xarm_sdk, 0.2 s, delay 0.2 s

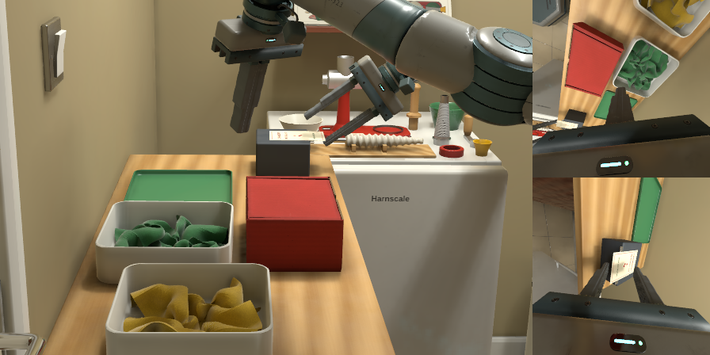R 545 -562 94, 80 -12 -59, 58 -9 81, 58. L 769 -107 222, 16 -30 -94, 89 46 0, 0. Base. Camera 936 1189 544, -15 -94 -30, -99 15 1
right.set_servo_cartesian([544.8, -561.9, 94.1, 126.3, -0.1, 81.2])
right.set_gripper_position(385)
left.set_servo_cartesian([768.8, -107.0, 221.6, -180.0, 20.0, 117.1])
left.set_gripper_position(0)
base.move(0.0, 0.0, 0.0)

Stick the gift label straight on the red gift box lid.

right.set_servo_cartesian([544.8, -561.6, 94.6, 125.8, -0.2, 81.2])
right.set_gripper_position(120)
left.set_servo_cartesian([768.3, -106.9, 222.0, -180.0, 20.0, 117.1])
left.set_gripper_position(1)
base.move(0.0, -0.2, 0.0)
